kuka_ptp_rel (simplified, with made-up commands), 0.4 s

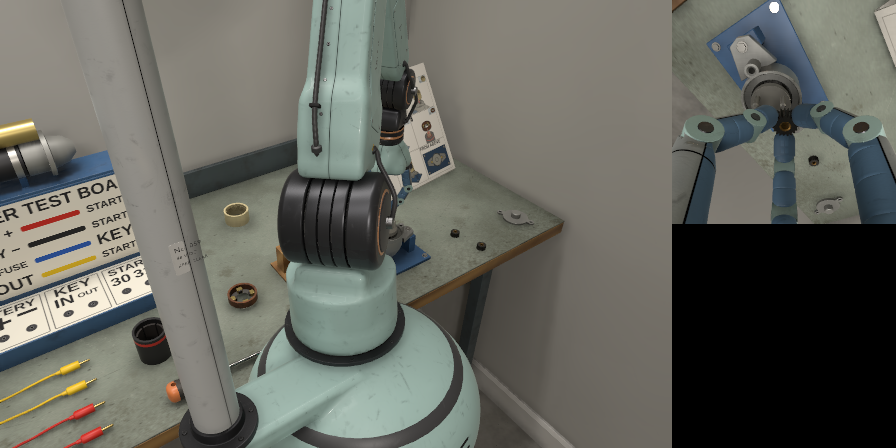R joints 49 24 127 10 25 2, 242 -291 140, 0 0 -100, 50 -86 0, 14, tips 0 -14 146, 14 8 146, -13 8 146. Torso joints 305. Base. Camera -446 292 744, 67 -45 -59, -56 -83 -1

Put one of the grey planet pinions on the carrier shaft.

PTP_REL {A1 -0.19, A2 0.59, A3 0.32, A4 0.16, A5 -1.03, A6 0.73}
GRIP(0.0)
